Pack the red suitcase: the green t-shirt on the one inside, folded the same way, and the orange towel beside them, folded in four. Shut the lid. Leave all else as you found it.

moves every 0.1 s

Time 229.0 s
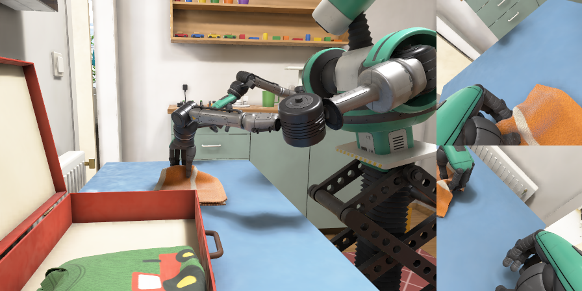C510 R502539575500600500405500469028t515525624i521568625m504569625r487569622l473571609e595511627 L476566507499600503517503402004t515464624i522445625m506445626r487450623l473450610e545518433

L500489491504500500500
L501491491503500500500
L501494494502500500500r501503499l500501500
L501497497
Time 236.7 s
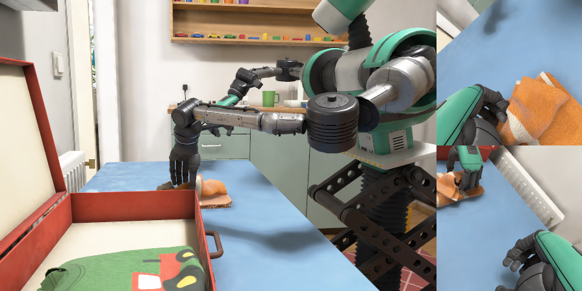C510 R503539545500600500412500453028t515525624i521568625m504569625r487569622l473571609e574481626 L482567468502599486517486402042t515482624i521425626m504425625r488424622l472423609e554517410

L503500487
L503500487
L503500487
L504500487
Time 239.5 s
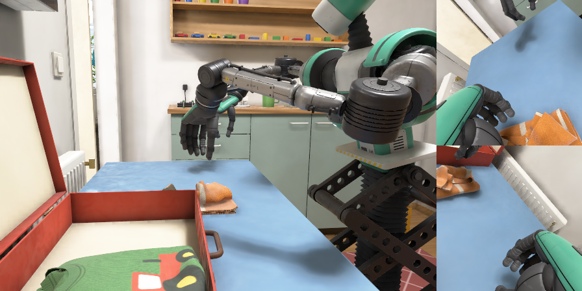C510 R503540541499600499414498449028t515525624i521568625m504569625r487569622l473571609e572479625 L491542462500600500539500408042t515482624i521424626m504425625r488424622l472423609e566510393

R496507475498490503500
R495507471497488503500
R495508469497487503500
R494508467497487503500 L500499500
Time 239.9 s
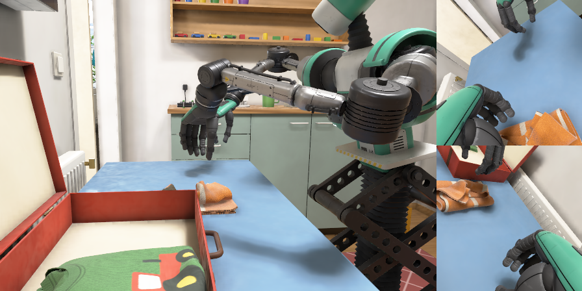C510 R501543531496600495422494438028t515525624i521568625m504569625r487569622l473571609e563471619 L491542462500600500539500408042t515482624i521424626m504425625r488424622l472423609e566510393

R494509466497487504500
R494509466496487504500
R494508468496487504500e475498479
R494507470497488503500e477501481
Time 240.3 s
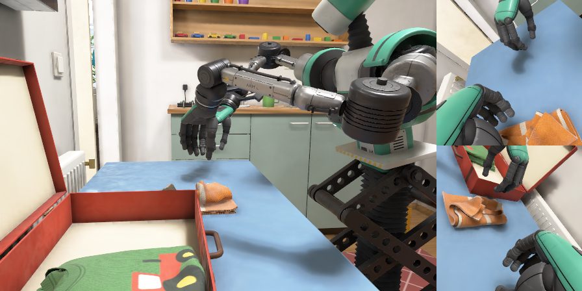C510 R498547515492599490437487423028t515525624i521568625m504569625r487569622l473571609e552467610 L491542462500600500539500408042t515482624i521424626m504425625r488424622l472423609e566510393

R495507473497489503500e480501482
R496506477497491503500
R496504481497493502500
R497502489499496501500
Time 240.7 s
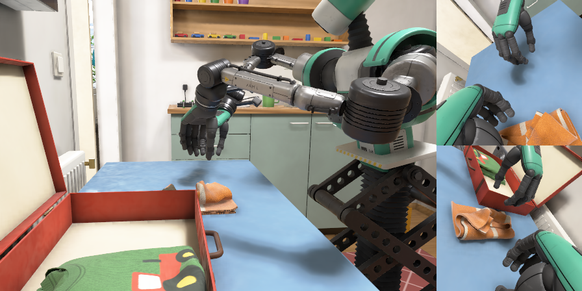C510 R496549506491599485447483417028t515525624i521568625m504569625r487569622l473571609e545467603 L491542462500600500539500408042t515482624i521424626m504425625r488424622l472423609e566510393

hold
hold
hold
hold
hold
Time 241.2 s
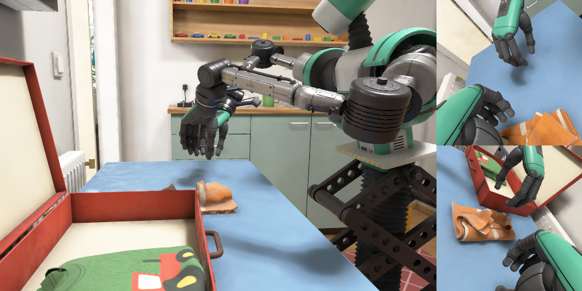C510 R496549506491599486447483417028t515525624i521568625m504569625r487569622l473571609e544466601 L491542462500600500539500408042t515482624i521424626m504425625r488424622l472423609e566510393

Re501511507
Re501522511
R501500500e502528514 Le500500500
Re502527511
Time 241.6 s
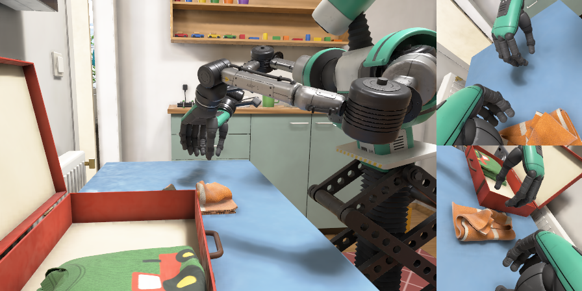C510 R496549506491599486447483417028t515525624i521568625m504569625r487569622l473571609e544473605 L491542462500600500539500408042t515482624i521424626m504425625r488424622l472423609e566510393

Re503527511
R500500500e503526509
Re503518507
hold
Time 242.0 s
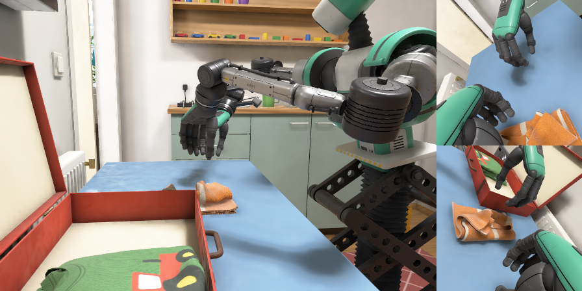C510 R496549506491599486447483417028t515525624i521568625m504569625r487569622l473571609e545483608 L491542462500600500539500408042t515482624i521424626m504425625r488424622l472423609e566509393

hold
hold
hold
R500499502
R498499506501500501500
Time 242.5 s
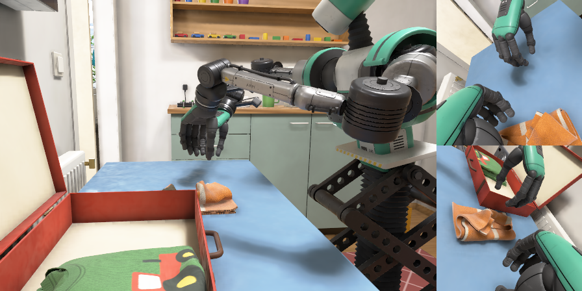C510 R496549506491599486447483417028t515525624i521568625m504569625r487569622l473571609e545483609 L491542462500600500539500408042t515482624i521424626m504425625r488424622l472423609e566509393

R495499513502501501500
R493499521503501502500e509492507
R491499529504502502500e513490510
R490498535505503502500e516490512
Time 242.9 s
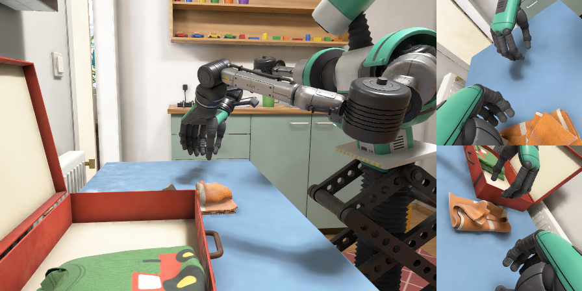C510 R493549514488599489446485417028t515525624i521568625m504569625r487569622l473571609e549481611 L491542462500600500539500408042t515482624i521424626m504425625r488424622l472423609e566510393

R490496541506504502500e520492515
R491495545505504502500e524493516 Le499500500
R493495547504504502500e528495517
R495495547503504501500e530498517
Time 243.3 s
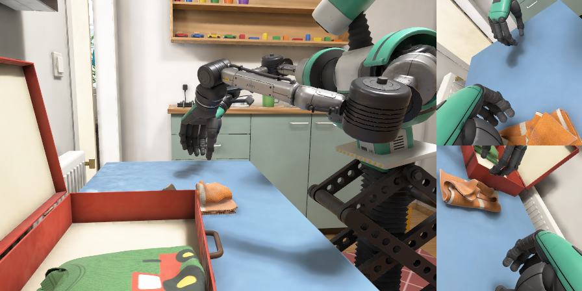C510 R490547531485599496442488419028t515525624i521568625m504569625r487569622l473571609e558478618 L491542462500600500539500408042t515482624i521424626m504425625r488424622l472423609e566509393

R498495544501504501500e531501516
R502497540499503500500e532506516 L501501500
R504497533497502500500e531515515
R506497524495500500500e529519513
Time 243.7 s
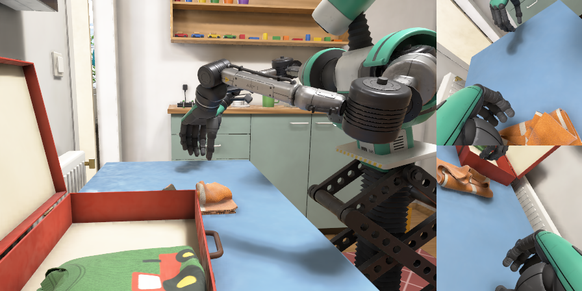C510 R489546548484599496439487422028t515525624i521568625m504569625r487569622l473571609e571481625 L491542462500600500539500408042t515482624i521424626m504425625r488424622l472423609e566509393

R509499515493498501500e525522510 Le501498500
R510500505491496501500
R510499494489495502500e516530505
R510498484488493502500e510520502
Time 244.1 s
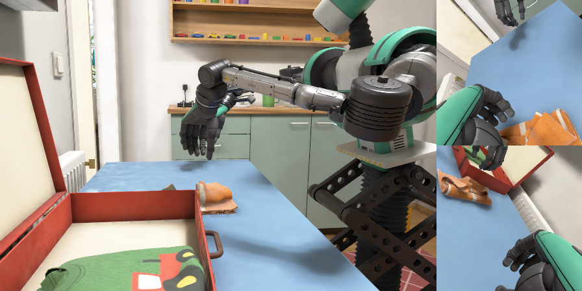C510 R493545550482597483443476422028t515525624i521568625m504569625r487569622l473571609e580491628 L491542462500600500539500408042t515482624i521424626m504425625r488424622l472423609e566509393

R510497477488491503500e499501501
R509493471487490504500e502537496
R509492467487489504500e501551494
R511489457486487505500e496559491
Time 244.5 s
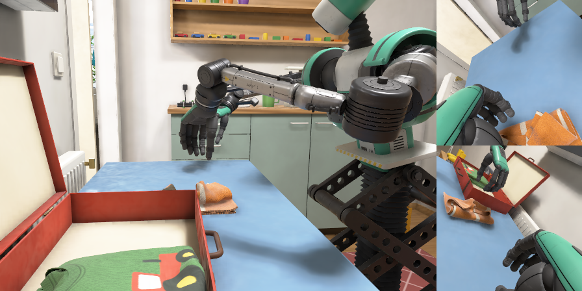C510 R496544543481593468451463421028t515525624i521568625m504569625r487569622l473571609e582499628 L491542462500600500539500408042t515482624i521424626m504425625r488424622l472423609e566509393

R512486449486484506500e487545488
R511488457489486505500e486529489
R508489472492491504500e490516492
R508491477493493503500e491513493
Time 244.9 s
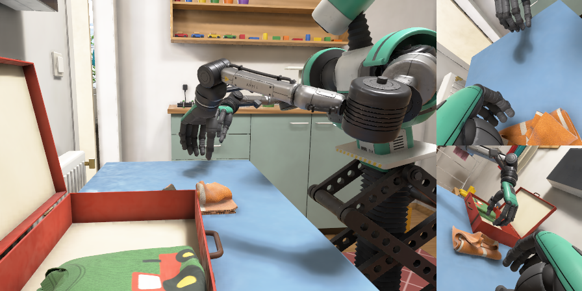C510 R500539525482585451469448421028t515525624i521568625m504569625r487569622l473571609e577512624 L491542462500600500539500408042t515482624i521424626m504425625r488424622l472423609e566509393

R506493482495494503500e493509495
R503495488497496502500
R502497494
hold
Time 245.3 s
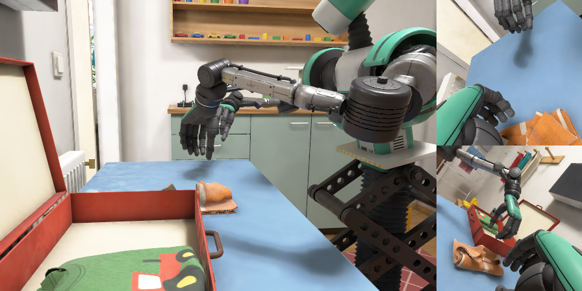C510 R502537520483582446475443422028t515525624i521568625m504569625r487569622l473571609e575515622 L491542462500600500539500408042t515482624i521424626m504425625r488424622l472423609e566509393

hold
hold
R499503496499499501500t500497500i500503500m500503500r500503500l500503500 L498499499t500499500i500501500r500501500
R498506492t500495500i500505500m500505500r500505500l500505500 L495499498m500501500
R498508487498498500500m500504500 L492499497
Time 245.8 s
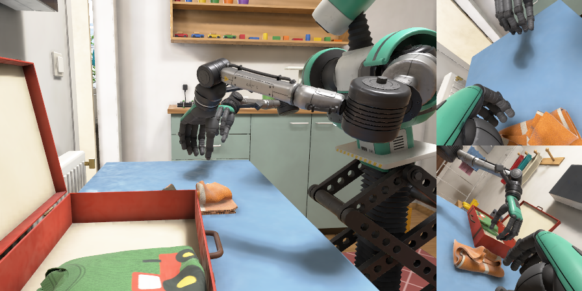C510 R502538518483581445477442422033t515523624i521571625m504571625r487572622l473573609e574517621 L490542462500600500539500408041t515481624i521425626m504425625r488424622l472423609e565509393

R498509485498498500500 L491499497
R498510484497498501500 L490498497500499500500
R497511483497499501500 L490498496
R498512481497498501500 L489498496
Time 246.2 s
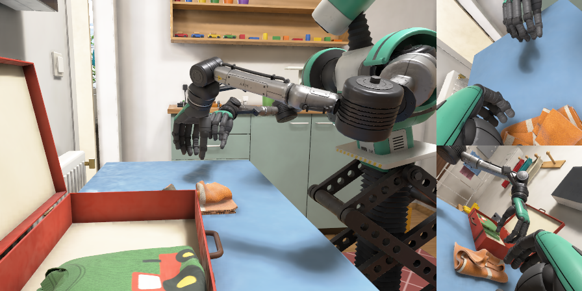C510 R501542512484579441479439424038t515521624i521573625m504573625r487574622l473575609e571525617 L486541460500600500539500408041t515481624i521425626m504426625r488425622l472423609e563509395

R497513479497498501500 L488499496500499500500
R497514478497498501500 L487498496
R497514478496498501500 L487498495500499500500
R498514477496497501500e493518481 L487498495
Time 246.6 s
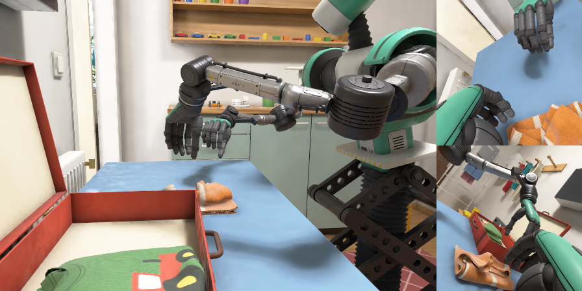C510 R499547503485576437482436426038t515521624i521573625m504573625r487574622l473575609e568533609 L481541459500600500540500409041t515481624i521425626m504426625r488425622l472423609e561508398

R498515476496497501500e492517481 L487498495500499501500
R497514477497498501500e493516480 L486498496
R497514477497498501500e495518479 L486499495500499500500
R498513478497498501500e496516478 L487498496500499500500
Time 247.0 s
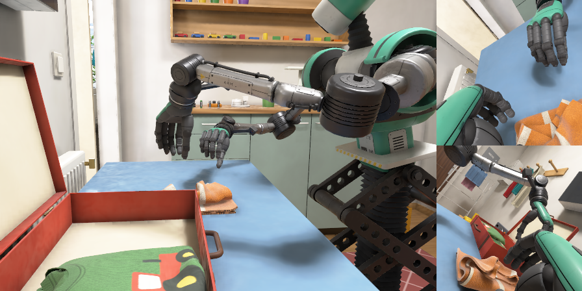C510 R498553493487573433485432428038t515521624i521573625m504573625r487574622l473575609e566540601 L476540457500600500541500409041t515481624i521425626m504426625r488425622l472423609e558508401

R498514478496498501500e496515478 L488498496
R498512480496498501500e498514479 L488498496
R498511481495497501500e498515478 L489499496500499500500
R498510483495497501500 L490499496
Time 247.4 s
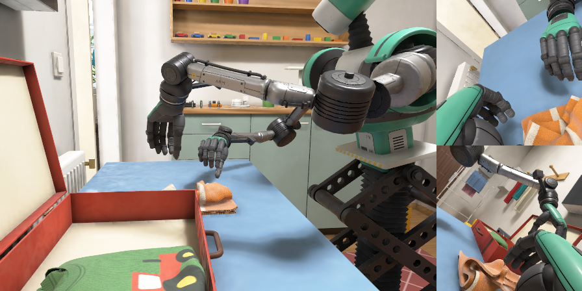C510 R498558485488569429488428432038t515521624i521573625m504573625r487574622l473575609e564546592 L471540455500600500542500409041t515481624i521425626m504426625r488425622l472423609e555506404

R498509484495497501500 L491498497
R499508487496498501500 L492498497
R499507489497498501500 L494499498500499500500
R500504493 L497499499
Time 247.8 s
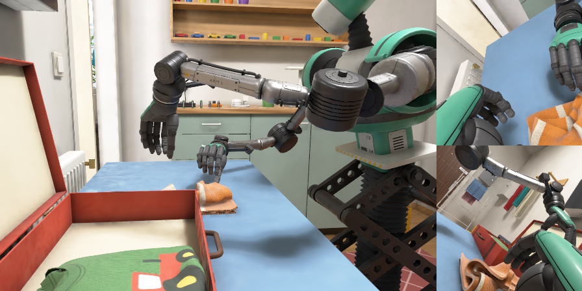C510 R497562479490565424492424436038t515521624i521573625m504573625r487574622l473575609e564550585 L467539454500600500543500410041t515481624i521425626m504426625r488425622l472423609e553506406

hold
hold
hold
R498501500
R497502500
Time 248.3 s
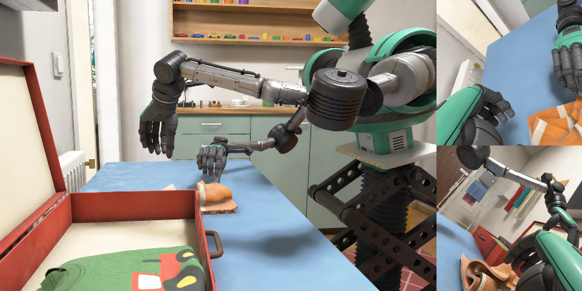C510 R497562478490564424492424436038t515521624i521573625m504573625r487574622l473575609e564550584 L467539454500600500544500410041t515481624i521425626m504426625r488425622l472423609e553506406

R496503499
R496503499
R495503498
R495503498
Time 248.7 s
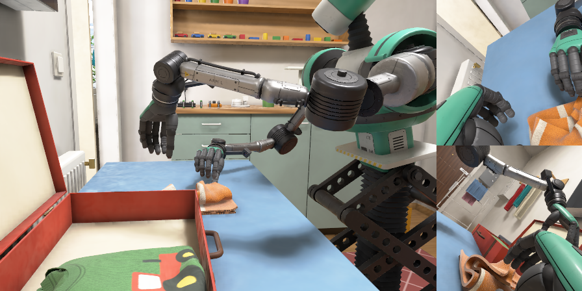C510 R495564478490564424492423436038t515521624i521573625m504573625r487574622l473575609e563551582 L467539454500600500544500410041t515481624i521425626m504426625r488425622l472423609e553506406

R496502497
R497501496
R497499493
R497499492
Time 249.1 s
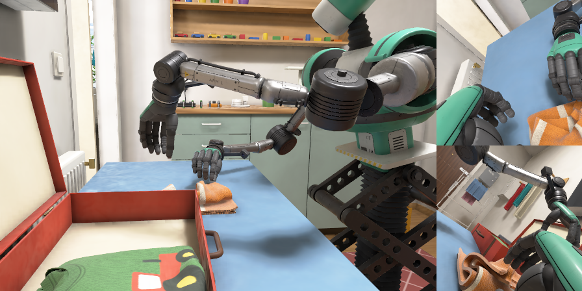C510 R494564476490564424492423436038t515521624i521573625m504573625r487574622l473575609e562551580 L467539454500600500544500410041t515481624i521425626m504426625r488425622l472423609e553506406

R499499492
R500498493
R501496493
R502494493
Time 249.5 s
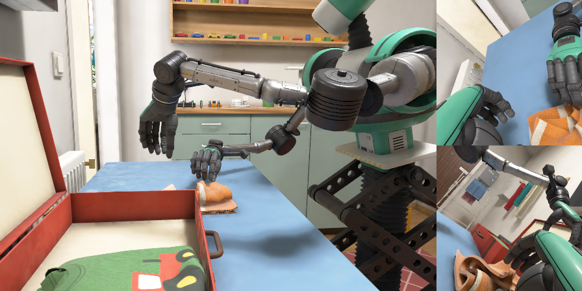C510 R493564473490564424492424436038t515520624i521573625m504573625r487574622l473575609e561551578 L467539454500600500544500410041t515481624i521425626m504426625r488425622l472423609e553506406

R503495493
R503496493
R503498493
R503498493
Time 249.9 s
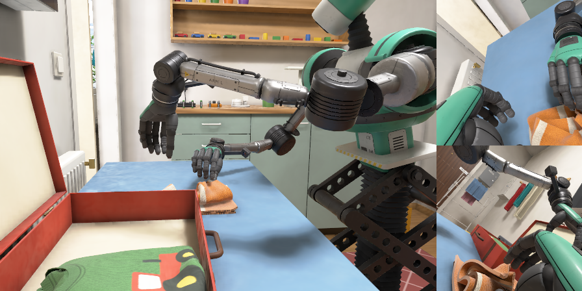C510 R494562471490564424492424436038t515520624i521573625m504573625r487574622l473575609e560551577 L467539454500600500544500410041t515481624i521425626m504426625r488425622l472423609e553506406

R503499494
R503499494
R502500494
R502500494
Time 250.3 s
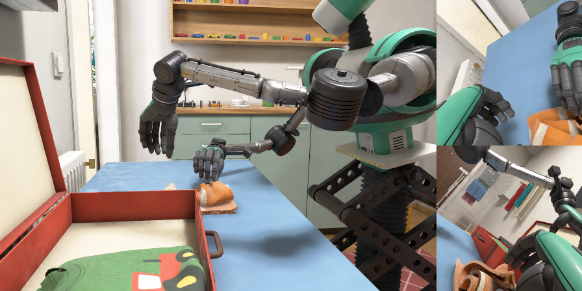C510 R495562468490564424492423436038t515520624i521573625m504573625r487574622l473575609e560551576 L467539454500600500544500410041t515481624i521425626m504426625r488425622l472423609e553506406

R502500495
R502500496
hold
hold
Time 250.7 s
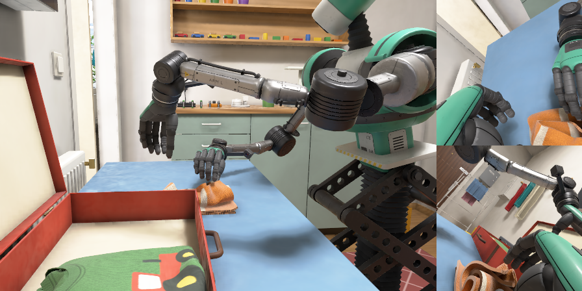C510 R496562466490564424492423436038t515520624i521573625m504573625r487574622l473575609e560551575 L467539454500600500544500410041t515481624i521425626m504426625r488425622l472423609e553506406

hold
R501500500t500506500i500495500m500495500r500495500l500496500
R502501500
R502502500i500495500m500495500r500494500l500496500
R502503500t500504500i500495500m500495500r500494500l500495500
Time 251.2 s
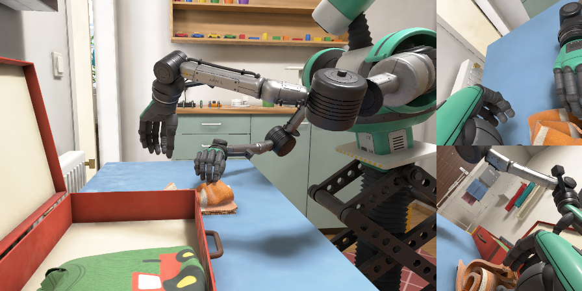C510 R496562466490564424492424436028t515526624i521568625m504568625r487569622l473572609e560552575 L467539454500600500544500410041t515481624i521425626m504426625r488425622l472423609e553506406

R502502499t500504500i500495500m500495500r500494500l500495500
R502502499t500504500i500495500m500495500r500494500l500495500
Rt500504500i500495500m500495500r500494500l500495500
R501500500t500504500i500495500m500495500r500494500l500494500
